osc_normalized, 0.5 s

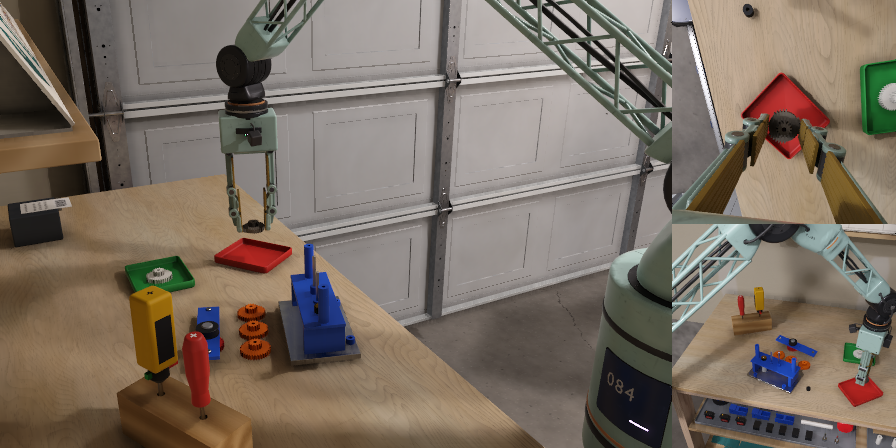R 490 -739 959, 0 1 -100, 96 -29 0, 48. Camera 932 542 1482, -42 -83 -37, -89 45 0

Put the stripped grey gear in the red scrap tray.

[0.007, -0.001, -0.080, 0.000, 0.000, 0.000, 0.59]
